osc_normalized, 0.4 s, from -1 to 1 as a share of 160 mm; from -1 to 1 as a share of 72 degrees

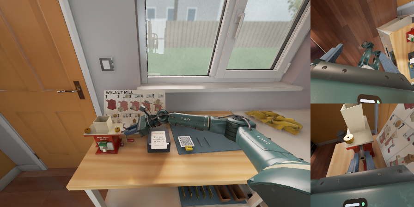R 552 -47 103, 29 86 -43, 95 -32 0, 20. L 267 467 428, 0 0 -100, 50 -87 0, 110. Base. Head -21 29. Camera 113 -35 497, 82 -32 -48, -36 -93 0

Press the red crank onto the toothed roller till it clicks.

[0.006, 0.003, -0.003, 0.000, 0.000, 0.000, 0.82, 0.000, 0.000, 0.000, 0.000, 0.000, 0.000, -1.00, -0.001, -0.002, -0.001, 0.000, 0.000]
